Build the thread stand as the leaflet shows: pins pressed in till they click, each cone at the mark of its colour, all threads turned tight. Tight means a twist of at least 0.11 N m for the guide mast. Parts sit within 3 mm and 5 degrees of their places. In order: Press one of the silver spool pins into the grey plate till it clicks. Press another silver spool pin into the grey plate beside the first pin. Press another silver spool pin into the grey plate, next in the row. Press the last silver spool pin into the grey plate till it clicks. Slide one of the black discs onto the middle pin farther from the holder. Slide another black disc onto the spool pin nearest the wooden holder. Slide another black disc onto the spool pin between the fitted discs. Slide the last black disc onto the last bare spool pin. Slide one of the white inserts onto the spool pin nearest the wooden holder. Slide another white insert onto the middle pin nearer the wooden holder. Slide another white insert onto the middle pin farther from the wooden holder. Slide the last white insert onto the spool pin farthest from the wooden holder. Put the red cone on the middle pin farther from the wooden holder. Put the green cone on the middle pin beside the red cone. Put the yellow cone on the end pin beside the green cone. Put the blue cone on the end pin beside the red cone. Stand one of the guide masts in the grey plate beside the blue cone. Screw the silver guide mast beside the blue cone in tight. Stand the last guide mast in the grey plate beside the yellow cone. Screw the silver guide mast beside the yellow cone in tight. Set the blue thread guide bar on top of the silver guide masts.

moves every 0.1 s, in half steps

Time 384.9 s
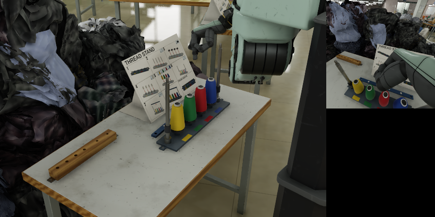C531 R538659614472586457417501556000t536556602i523561650m508553596r486548584e571642545

Rt491496495m500499493r500500493
R497496501t497498497i500498499
R493482506501502498500t498498498i500498499
R484468515502504496500t497499498
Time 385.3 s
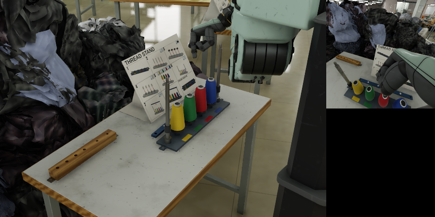C531 R537657615472586457418501557000t529553598i523558649m508552590r486548580e571642546

R466454530503506493500i500497499
R448446544504510491500t499500499
R435446553507512490500i500498500
R424452557509514486500i500500501
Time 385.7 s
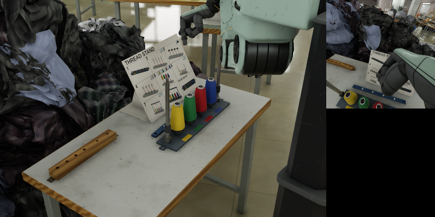C531 R525646625475589462422505563000t527553597i523556648m508552590r486548580e565631551

R417458558509516485500i500502501
R414466557509518485500
R407478551512520484500
R404494543513520482500
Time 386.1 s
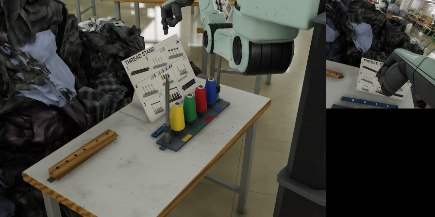C531 R506640637482594471432510573000t527553597i523558649m508552590r486548580e551619556

R406516526513520482500
R413538506513520482500
R432560481513520482500
R449576463511520481500
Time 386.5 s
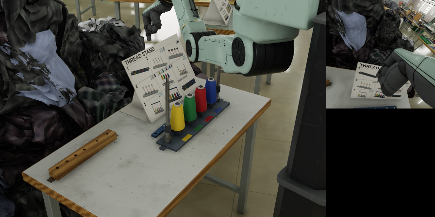C531 R490650637492598481446512583000t527553597i523558649m508552590r486548580e537624552

R465586448511522481500
R476588438511522481500
R489588430511522481500
R496588429510520478500
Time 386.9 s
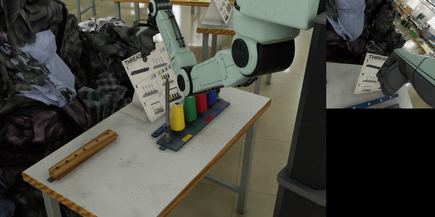C531 R486668624503599490462510592000t527553597i523558649m508552590r486548580e529648537

R502588430510520478500
R506588430509520480500
R509588429508520479500
R511586430507520481500
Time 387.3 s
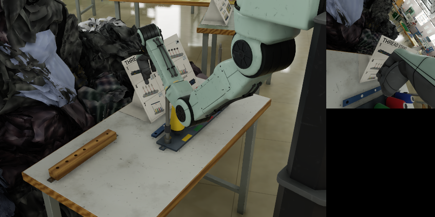C531 R488687609516599496478507597000t527553597i523558649m508552590r486548580e527665518

R513586431509518482500
R515586432509518482500
R516588434506516483500
R518586438507514486500
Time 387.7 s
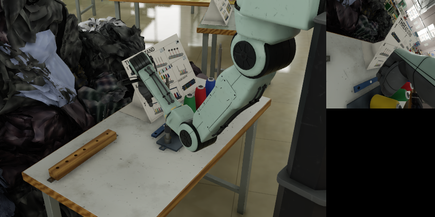C531 R492706595528596499492503600000t527553597i523558649m508552590r486548580e529677502

R518584444506512487500
R512576455504510491500
R509560471501506494500
R505540485502504496500
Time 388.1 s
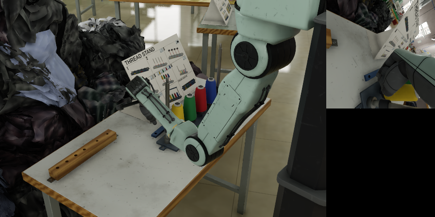C531 R495721586534594500498500600000t527553597i523558649m508552590r486548580e533683491

R503520495501502498500
R499506497
hold
hold
R501512503
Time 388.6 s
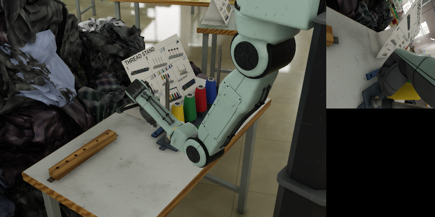C531 R495722586534594500499500600000t527553597i523558649m508552590r486548580e533683490

R503526504
R503534504
R501534503
R501526503
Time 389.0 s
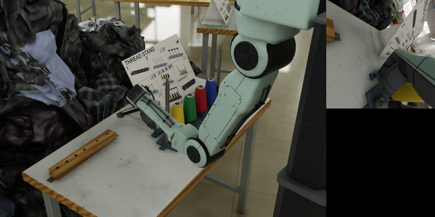C531 R495729586534594500499500600000t527553597i523558649m508552590r486548580e534683490

R501518503
hold
R502502501
hold
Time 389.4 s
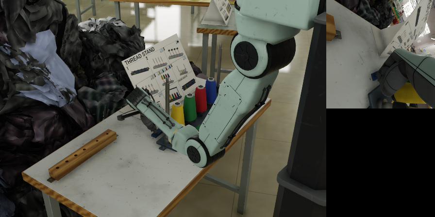C531 R495731587534594500499500600000t527553597i524557649m508552590r486548580e534683490

hold
R500502500
Ri499500500
R500502500
R500504500
hold
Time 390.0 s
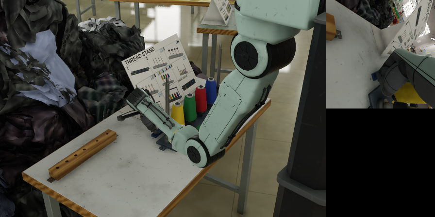C531 R495732587534594500499500600000t527553597i523557649m508552590r486548580e534683490

R496502494i499502500
R490502484
R482504474
R475504464i499502501
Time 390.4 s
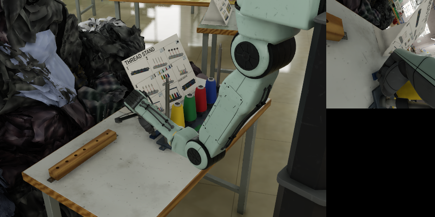C531 R492732583534594501499500600000t527553597i523557649m508552590r486548580e534684488

R469504452
R462504444
R459506441i499500500
R459506441
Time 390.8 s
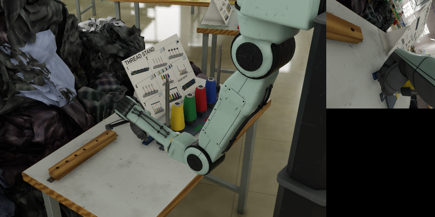C531 R484732571534594501499499600000t527553597i523560650m508552590r486548580e533685483

R460506439i500499500
R460506439
R458506438i500497499
R458506438
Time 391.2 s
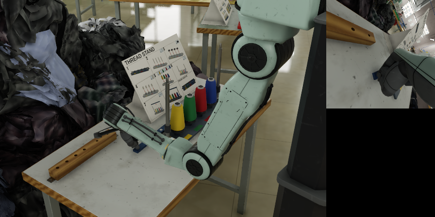C531 R476732558534594501499499600000t527553597i523560650m508552590r486548580e531685479

R460506439i500497499
R460506439i500497499
R458506438
R458506438i500497499
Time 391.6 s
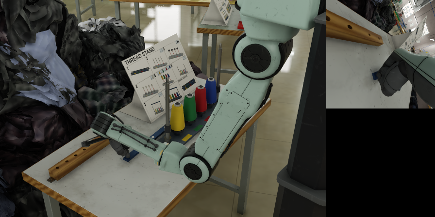C531 R467732546534594501499499600000t527553597i523558649m508552590r486548580e528685475

R458506438
R458504438i500497499
R458504440
R459504441
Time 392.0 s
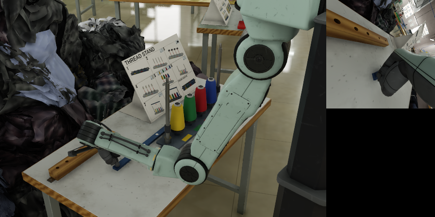C531 R458732533534594501499499600000t527553596i523557649m508552590r486548580e524684472

R460504439
R461506442
R466504451
R471504458
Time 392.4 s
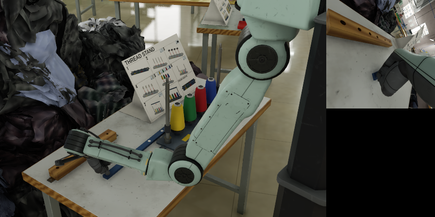C531 R451732523534594501499499600000t527553597i523557649m508552590r486548580e519682469

R480504468
R486506478
hold
hold
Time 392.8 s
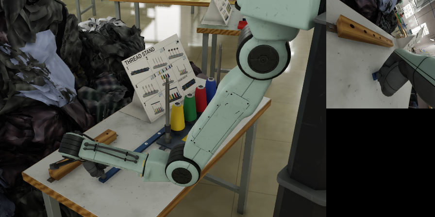C531 R448732518534594501499499600000t527553597i523557649m508552590r486548580e517682468

hold
R499490497
R500474500
R503454508i500499500
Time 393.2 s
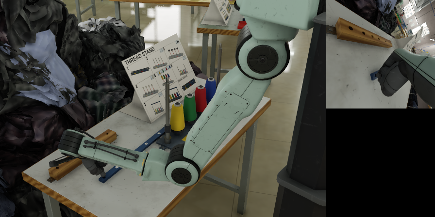C531 R448728518534594501499500600000t527553597i523557649m508552590r486548580e517682468

R510442516i500501500
R513452519
R511470519
R508486511i500502501
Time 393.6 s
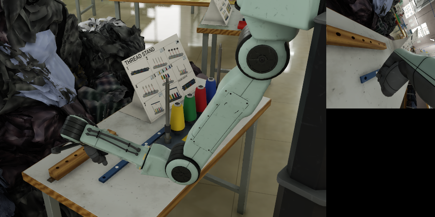C531 R451719522534594500499500600000t527552597i523556649m508552590r486548580e517682470

hold
R500500500i500501500
hold
hold
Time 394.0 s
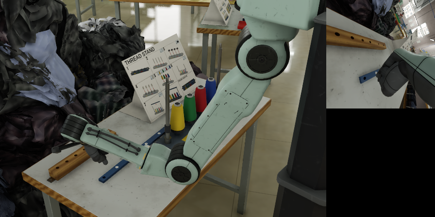C531 R451719522534594500499500600000t527552597i524556649m508552590r486548580e517682470

Rt500501506i498511503
Rt497491535i496532506
Rt494463551i496555503
Rt494441541i498553498
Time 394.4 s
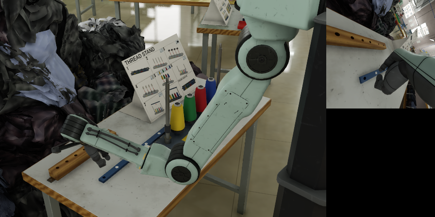C531 R451719522534594500499500600025t523531642i520598654m508552590r486548580e517682470

Rt496449517
Rt498469500
Rt499488497i500510497
hold
